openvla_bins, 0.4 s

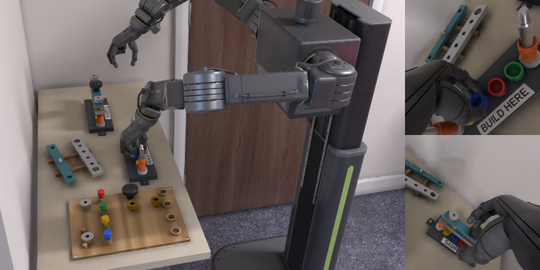R -246 -226 1546, -5 85 53, -96 11 -25, 40, tips 13 13 104, 20 66 105, 5 66 105, -9 34 55, -18 32 50. L -191 51 1450, 17 80 57, 97 -24 5, 19, tips 13 -23 104, 21 -53 105, 5 -55 105, -8 -34 49, -17 -33 44. Base. Camera 856, 4 -85 -53

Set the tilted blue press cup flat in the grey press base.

128 128 128 128 128 128 128 128 128 128 128 128 128 128 128 128 128 128 128 128 128 128 128 127 128 122 116 146 12 127 128 128 128 128 128 128 128 128 128 128 128 128 127 127 128 128 128
